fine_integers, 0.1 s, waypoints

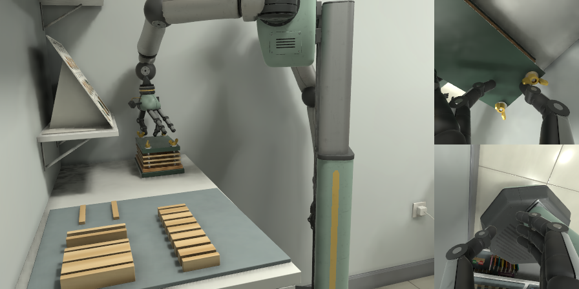R -98 -229 511, 1 0 -100, -71 71 -1, 31, tips 0 -25 145, 23 23 146, 0 24 147, -23 23 146. L 564 -25 987, -1 0 -100, 89 -45 0, 37, tips 0 30 146, 23 -103 129, 0 -25 146, -23 -103 129. Base. Camera 31 1357 1236, 19 -96 -21, -98 -19 -3
-9848,-22917,51129,-11953,28921,-88,3126,0,-2539,14503,2303,2314,14618,0,2357,14674,-2303,2345,14634,56392,-2483,98692,-26783,-16409,122,3731,0,3010,14567,2303,-10271,12892,0,-2491,14622,-2303,-10258,12896,0,0,0

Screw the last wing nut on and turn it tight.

-9822,-22896,51153,-11998,28823,-242,3048,0,-2555,14538,2303,2341,14675,0,2305,14629,-2303,2355,14629,58056,-104,98693,-26741,-16411,159,3359,0,2511,14444,2303,-10217,12950,0,-2501,14616,-2303,-10265,12888,-32,31,3
